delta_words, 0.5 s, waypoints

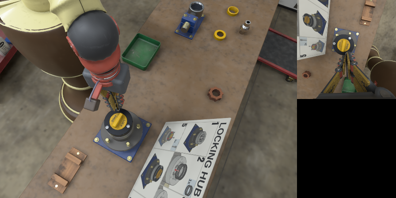R -88 537 225, 0 100 -1, -97 1 24, 4. Camera 726, 1 91 40, 100 -1 0

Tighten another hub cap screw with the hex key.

R left 2 down 4 ccw 9 close 4
